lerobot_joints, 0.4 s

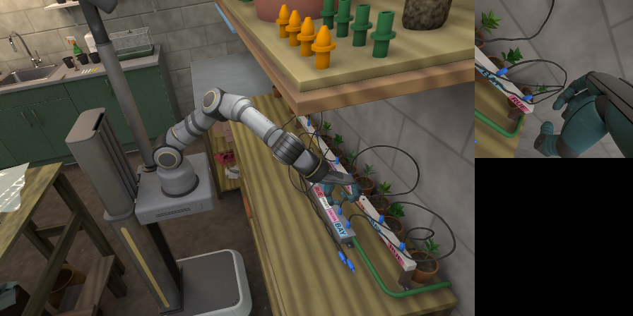R joints 4 49 -69 75 -94 -51 101, 521 -393 244, 11 -29 -95, 97 -19 17, 11, tips 14 23 91, 14 56 92, 5 36 62. Torso joints 574. Base. Camera 238 -866 814, 5 80 -60, 98 -16 -13
{"j1.pos": 4.3, "j2.pos": 49.4, "j3.pos": -68.6, "j4.pos": 75.4, "j5.pos": -94.5, "j6.pos": -51.2, "j7.pos": 101.1, "grip.pos": 13, "thumb_x.pos": 14.5, "thumb_y.pos": 23.0, "thumb_z.pos": 90.5, "index_x.pos": 14.3, "index_y.pos": 56.1, "index_z.pos": 91.5, "middle_x.pos": 5.4, "middle_y.pos": 36.2, "middle_z.pos": 62.1, "t1.pos": 574.3, "forward.pos": 0.0, "left.pos": 0.0, "turn_left.pos": 0.0}

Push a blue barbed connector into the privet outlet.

{"j1.pos": 8.7, "j2.pos": 60.0, "j3.pos": -60.0, "j4.pos": 74.1, "j5.pos": -85.4, "j6.pos": -41.5, "j7.pos": 82.8, "grip.pos": 14, "thumb_x.pos": 14.5, "thumb_y.pos": 22.9, "thumb_z.pos": 90.6, "index_x.pos": 14.2, "index_y.pos": 56.3, "index_z.pos": 91.5, "middle_x.pos": 5.4, "middle_y.pos": 36.4, "middle_z.pos": 61.8, "t1.pos": 574.3, "forward.pos": -0.2, "left.pos": -0.1, "turn_left.pos": 0.0}
